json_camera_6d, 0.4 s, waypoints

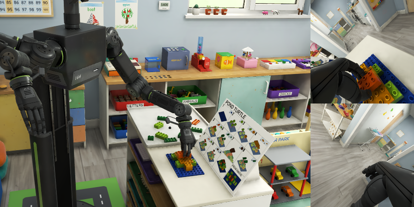R -363 63 1034, -6 91 40, 63 34 -70, 81, tips 13 -10 103, 18 89 104, 3 90 105, -11 90 102, -24 88 86. L 138 233 1621, -5 92 40, -27 -39 88, 26, tips 13 -21 104, 20 -60 105, 6 -60 105, -8 -36 47, -18 -35 43. Base. Camera 910, 5 -92 -40
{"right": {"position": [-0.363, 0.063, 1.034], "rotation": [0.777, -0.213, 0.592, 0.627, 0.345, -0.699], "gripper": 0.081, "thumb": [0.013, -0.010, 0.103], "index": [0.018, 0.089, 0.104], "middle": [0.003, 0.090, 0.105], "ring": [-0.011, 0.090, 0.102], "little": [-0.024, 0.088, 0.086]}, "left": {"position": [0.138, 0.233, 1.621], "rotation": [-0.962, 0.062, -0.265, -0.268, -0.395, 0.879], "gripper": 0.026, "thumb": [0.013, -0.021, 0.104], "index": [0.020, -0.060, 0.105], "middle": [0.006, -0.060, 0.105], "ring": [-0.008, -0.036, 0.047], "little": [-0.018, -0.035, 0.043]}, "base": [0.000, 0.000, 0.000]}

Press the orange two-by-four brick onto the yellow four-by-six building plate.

{"right": {"position": [-0.363, 0.063, 1.034], "rotation": [0.777, -0.213, 0.592, 0.627, 0.345, -0.699], "gripper": 0.081, "thumb": [0.013, -0.010, 0.103], "index": [0.018, 0.089, 0.104], "middle": [0.003, 0.090, 0.105], "ring": [-0.011, 0.090, 0.102], "little": [-0.024, 0.088, 0.086]}, "left": {"position": [0.137, 0.237, 1.623], "rotation": [-0.962, 0.062, -0.265, -0.268, -0.395, 0.879], "gripper": 0.011, "thumb": [0.016, -0.045, 0.095], "index": [0.019, -0.048, 0.102], "middle": [0.005, -0.049, 0.101], "ring": [-0.008, -0.035, 0.047], "little": [-0.018, -0.034, 0.044]}, "base": [0.000, 0.000, 0.000]}
